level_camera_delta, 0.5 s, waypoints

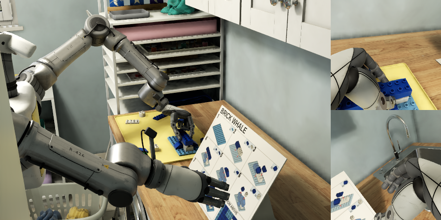R 90 552 901, 53 57 63, 76 0 -65, 49, tips 13 18 134, 25 83 135, 7 84 136, -11 84 131. L 53 739 1595, 16 82 -55, -96 0 -28, 14, tips 15 -30 134, 17 -72 135, 7 -48 68, -12 -47 60. Base. Camera 796, -1 36 93, 100 4 0

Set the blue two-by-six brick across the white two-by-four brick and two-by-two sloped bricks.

R500500500500500500499t500500500i500500500m500500499r500501500 L500506502500499500486t501483495i502516495m500500500r500500500 B500500500
